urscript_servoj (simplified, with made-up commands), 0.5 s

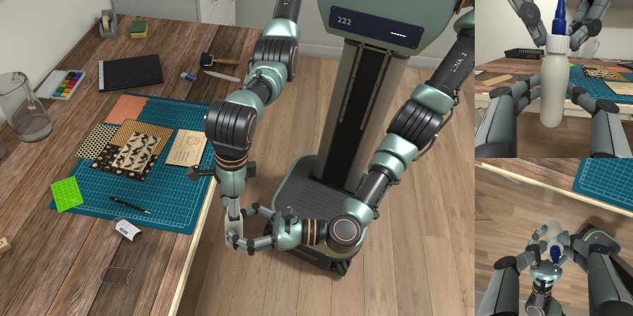R joints 61 -14 47 -7 -107 153, 671 -99 190, 3 0 -100, -80 -60 -3, 17, tips 0 -18 144, 12 13 146, -12 20 146. L joints 37 -11 39 85 -59 -14, 667 -92 117, 37 -93 -7, -93 -37 -1, 32, tips 0 25 145, 12 -24 146, -12 -25 146. Torso joints 685. Camera 1040 124 833, -58 -33 -75, -49 87 0
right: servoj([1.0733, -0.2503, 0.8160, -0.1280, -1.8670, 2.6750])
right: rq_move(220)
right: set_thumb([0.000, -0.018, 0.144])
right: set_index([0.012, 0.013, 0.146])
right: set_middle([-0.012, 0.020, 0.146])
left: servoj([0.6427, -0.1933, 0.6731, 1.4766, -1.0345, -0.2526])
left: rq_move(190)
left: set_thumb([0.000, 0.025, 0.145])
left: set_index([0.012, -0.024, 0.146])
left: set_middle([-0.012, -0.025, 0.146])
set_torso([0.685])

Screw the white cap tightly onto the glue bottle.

right: servoj([1.0786, -0.2466, 0.7992, -0.1220, -1.8699, 2.9134])
right: rq_move(250)
right: set_thumb([0.000, -0.014, 0.144])
right: set_index([0.012, 0.012, 0.146])
right: set_middle([-0.012, 0.014, 0.145])
left: servoj([0.6433, -0.1929, 0.6751, 1.4771, -1.0339, -0.2452])
left: rq_move(219)
left: set_thumb([0.000, -0.009, 0.129])
left: set_index([0.012, 0.003, 0.135])
left: set_middle([-0.012, 0.003, 0.135])
